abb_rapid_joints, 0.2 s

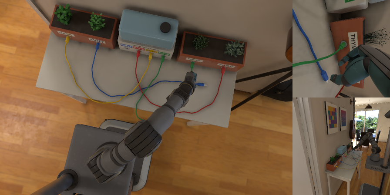R joints 43 32 7 113 -14 -13 -42, 479 -297 66, 8 -55 -83, 99 14 0, 16, tips 12 20 104, 13 59 106, 5 36 62. Torso joints 580. Base. Camera 210 -103 1138, 14 1 -99, 21 -98 2
MoveAbsJ [42.6,32.4,7.4,113.0,-14.3,-13.3,-42.1], vmax, fine, tool0;
g_MoveTo 15.7;
Set_thumb [12.5,19.5,104.3];
Set_index [13.0,59.2,105.5];
Set_middle [5.2,36.4,62.2];
Set_torso [580.4];
Set_base [0.0,0.0,0.0];

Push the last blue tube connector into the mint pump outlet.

MoveAbsJ [40.8,37.4,4.8,109.3,-12.4,-14.8,-42.6], vmax, fine, tool0;
g_MoveTo 15.8;
Set_thumb [12.5,20.0,104.4];
Set_index [12.9,59.3,105.5];
Set_middle [5.1,36.5,62.1];
